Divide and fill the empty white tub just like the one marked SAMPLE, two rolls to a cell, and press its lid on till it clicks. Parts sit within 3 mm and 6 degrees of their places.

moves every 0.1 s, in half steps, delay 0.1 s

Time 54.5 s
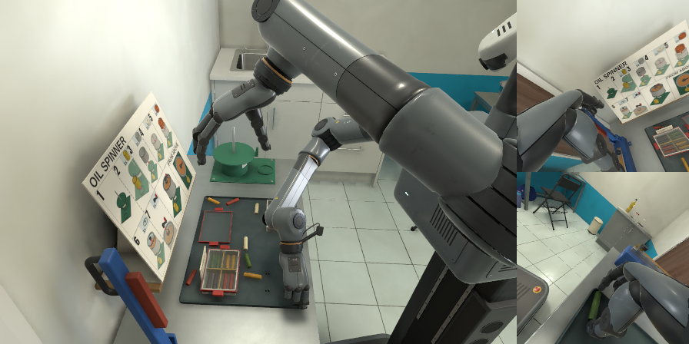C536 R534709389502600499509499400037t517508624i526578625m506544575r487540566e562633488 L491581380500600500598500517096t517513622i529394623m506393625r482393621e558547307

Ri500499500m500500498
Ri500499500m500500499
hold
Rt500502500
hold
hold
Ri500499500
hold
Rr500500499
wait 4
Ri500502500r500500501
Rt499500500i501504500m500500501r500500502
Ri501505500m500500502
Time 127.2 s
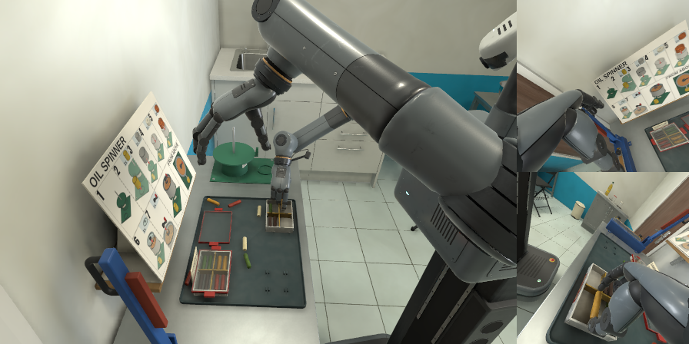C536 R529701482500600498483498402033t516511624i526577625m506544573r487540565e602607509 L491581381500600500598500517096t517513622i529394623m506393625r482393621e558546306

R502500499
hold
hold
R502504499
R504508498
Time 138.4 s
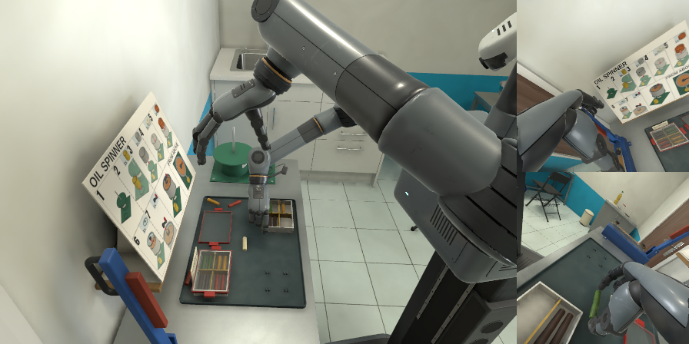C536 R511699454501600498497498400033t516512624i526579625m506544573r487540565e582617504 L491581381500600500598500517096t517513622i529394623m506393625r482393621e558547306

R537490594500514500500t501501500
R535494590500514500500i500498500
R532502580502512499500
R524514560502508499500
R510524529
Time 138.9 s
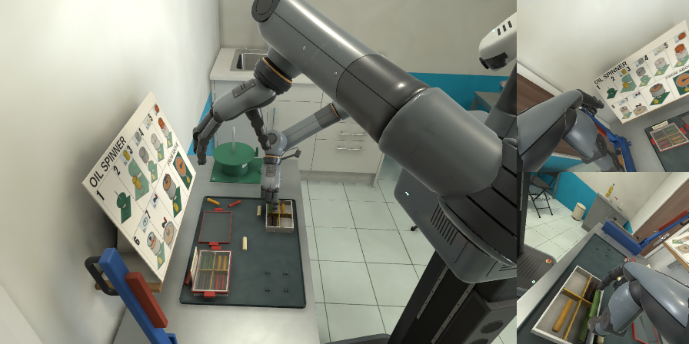C536 R522697480501600498484498401033t517511624i526578625m506544573r487540565e596607509 L492581381500600500598500517096t517513622i529394623m506393625r482393621e558547306

R502524508
R500516500t500502500
hold
hold
hold
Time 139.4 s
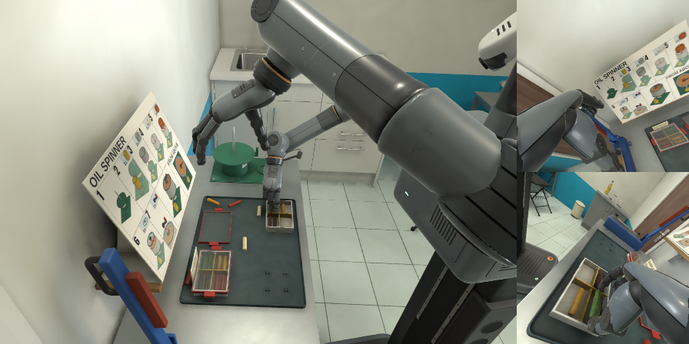C536 R522702482501600498483498401033t517512624i526578625m506544573r487540565e596610508 L491581381500600500598500517096t517513622i529394623m506393625r482393621e558547306

hold
hold
hold
R500504500500502500500
R500508500500504500500
hold
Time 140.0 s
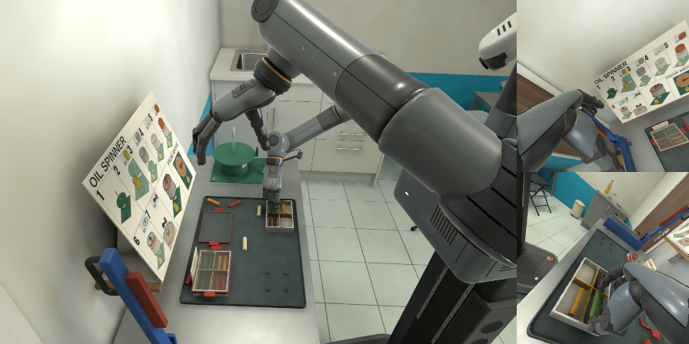C536 R522702482501600498482499402033t517512624i526578625m506544573r487540565e596610508 L491581381500600500598500517096t517513622i529394623m506393625r482393621e558547306

R500504500
hold
Rt500501500i500499500
Rt500501500
Rt500499500i500501500
Rt500498500i500502500
Rt500497500i500503500
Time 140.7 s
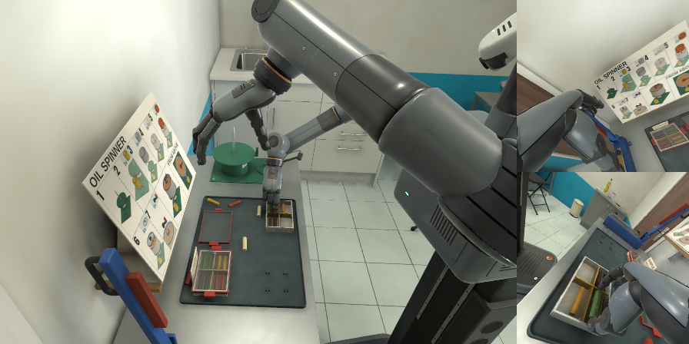C536 R522703482501600498482499402033t517512624i526579625m506544573r487540565e596611508 L491581381500600500598500517096t517513622i529394623m506393625r482393621e558547306

Rt500497500i500504500
Rt500497500i500505500m500500501r500500501
hold
Rm500500502
Rr500500501
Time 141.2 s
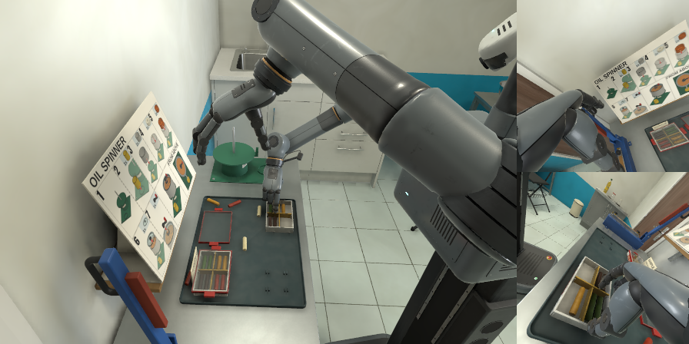C536 R522703482501600498482499402040t516507624i527585625m506543575r487540566e596611508 L491581381500600500598500517096t517513622i529394623m506393625r482393621e558547306

hold
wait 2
R489488501500508500500
R476480506500518500500
R462486508500528500500
R454496510500532500500
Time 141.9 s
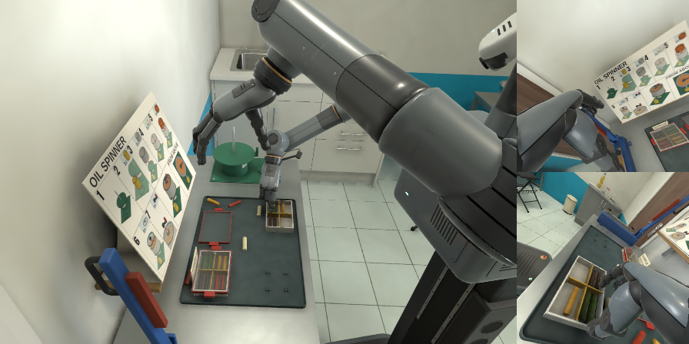C536 R519700483501600499473499404040t516507624i527585625m506544575r487540567e596610508 L491581381500600500598500517096t517513622i529394623m506393625r482393621e558547306

R449500510500534500500
R447502511500534500500
R449502510498534501500
R450502512499534503500
R452502511501536502500
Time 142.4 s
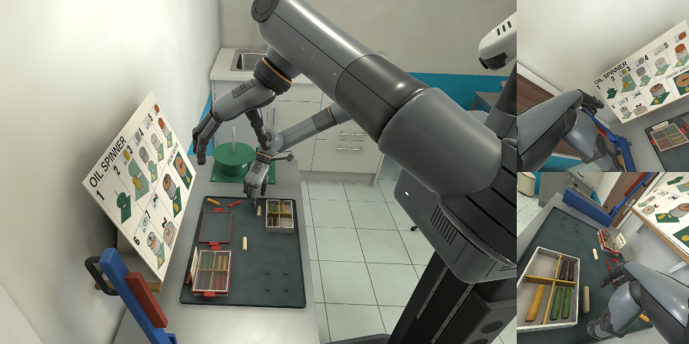C536 R505701486500600498444498417040t516507624i527585625m506544575r487540567e592613507 L491581381500600500598500517096t517513622i529394623m506393625r482393621e558547306

R450502512501536502500
R449502510500534500500
R449502510500534500500
R449502510501534502500
R452504511501532502500e478510493
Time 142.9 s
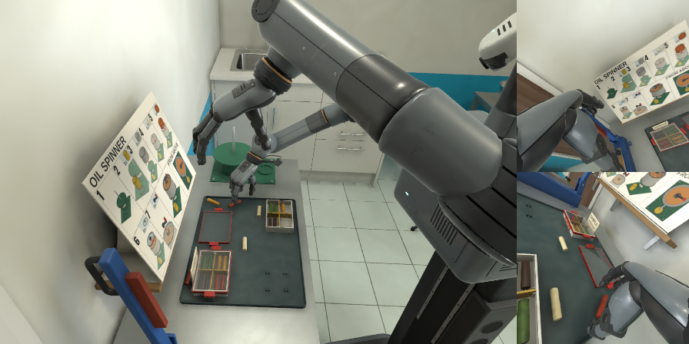C536 R491702489499600498420499440040t516507624i527585625m506544575r487540567e587615506 L491581381500600500598500517096t517513622i529394623m506393625r482393621e558547306

R465510507500524500500
R479516504500516500500
R489514501501508502500
R496508502503504501500
hold
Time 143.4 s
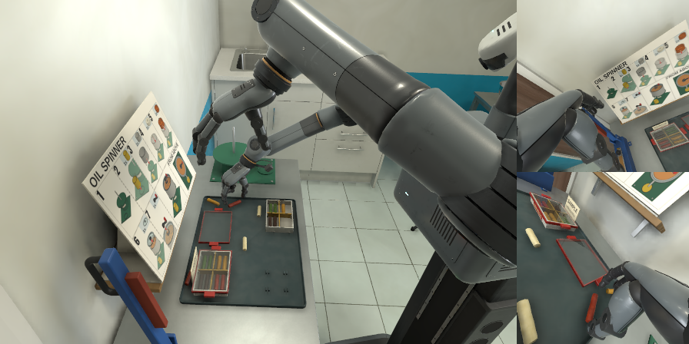C536 R484705491499600499411498454040t516507624i527585625m506544575r487540567e582618504 L491581381500600500598500517096t517513622i529394623m506393625r482393621e558547306

R500500500500500500500
hold
hold
hold
R502502499
R502506499500498500500
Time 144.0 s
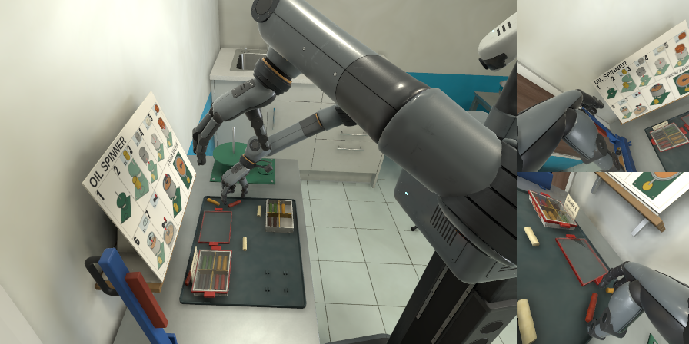C536 R484705491499600500411499454040t516507624i527585625m506544575r487540567e582618504 L491581381500600500598500517096t517513622i529394623m506393625r482393621e558547307

R502510499
R500510500500498500500
R500512500
R500508500
R500506500
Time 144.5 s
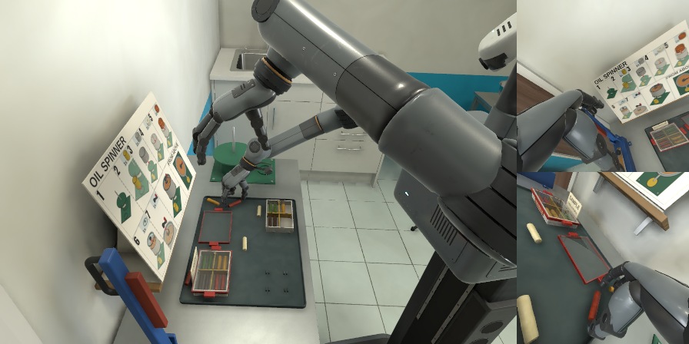C536 R485708491499600499412499453040t516507624i527585625m506544575r487540567e581620503 L491581381500600500598500517096t517513622i529394623m506393625r482393621e558547307

hold
hold
Rt500499500i500499500
Rt500504500i499495500
Rt500504500
Ri499495500
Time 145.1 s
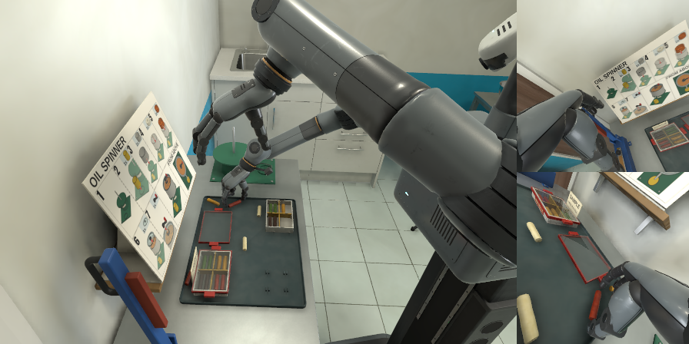C536 R484709491499600500412499453036t516510624i527581625m506544575r487540567e581620503 L491581381500600500598500517096t517513622i529394623m506393625r482393621e558547307

Rt500503500i499495500
Ri499495500
Rt500499500i500499500
Rm500500499r500500499
hold
Rt501501500i500498500m500500498
Rr500500499
hold
Rt500502500
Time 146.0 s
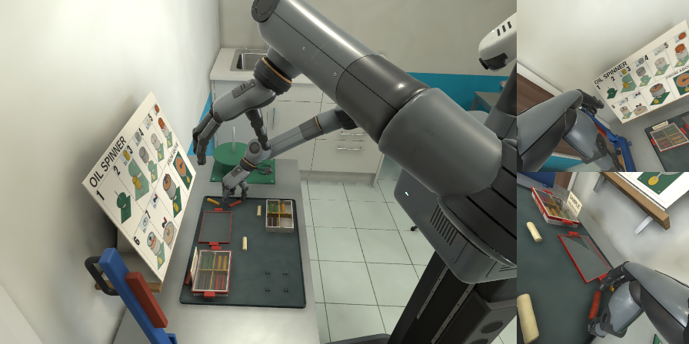C536 R484709491499600500412499453034t517510624i526577625m506544573r487540565e581620503 L491581381500600500598500517096t517513622i529394623m506393625r482393621e558547306

hold
Rt500501500i500499500
Rt500499500i500501500
hold
Rt500497500i500502500
Rt500497500i500503500
Rt500498500i500503500
Rt500501500i500504500m500500501r500500501
hold
Rt500502500m500500502
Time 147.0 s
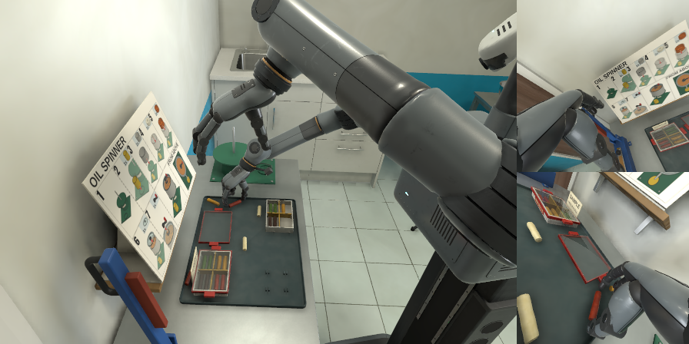C536 R485709491499600500412499453038t517508624i527583625m506543574r487540566e581620503 L491581381500600500598500517096t517513622i529394623m506393625r482393621e558547307

R502502499t500501500i500499500r500500501
Rt500505500i499495500
Rt500504500
Ri499495500
Rt500499500i500499500
Rm500500499r500500499
hold
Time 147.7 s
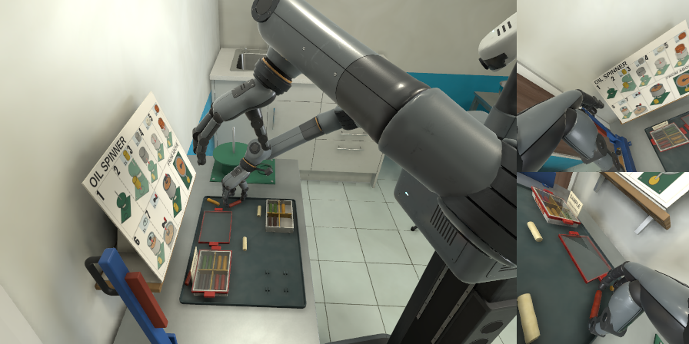C536 R485709491499600500412499453035t516510624i526579625m506544574r487540566e581621503 L491581381500600500598500517096t517513622i529394623m506393625r482393621e558547307

Rt500501500i500499500m500500498
Rr500500499
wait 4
Ri500499500
hold
Rt500502500
hold
hold
R512486492500490500500i500498500
R528472484500480500500
R545472474500474500500
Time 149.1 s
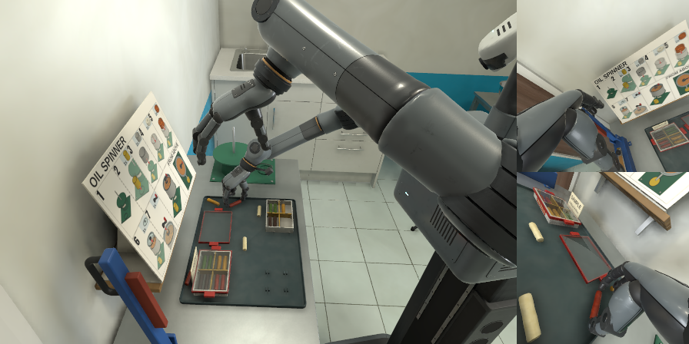C536 R486707489499600499414499449033t516511624i526579625m506544573r487540565e583618504 L491581381500600500598500517096t517513622i529394623m506393625r482393621e558547306

R560480467500468500500
R564484463498464501500
R564486463498464501500
R562486464499464498500
R562486464499464498500
